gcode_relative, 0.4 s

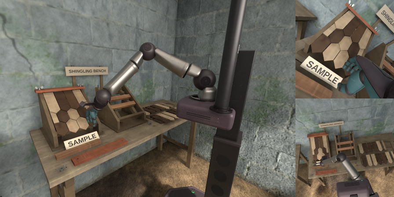R 614 338 890, 11 -2 -99, 98 -16 12, 46, tips 15 16 124, 21 77 125, 4 77 125, -13 78 122, -28 79 109. Base. Camera -134 812 1264, 55 -80 -25, -81 -58 4

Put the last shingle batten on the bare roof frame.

G91 G1 X-17.8 Y71.1 Z-53.0 A0.6 B4.6 C-0.1 S46.1
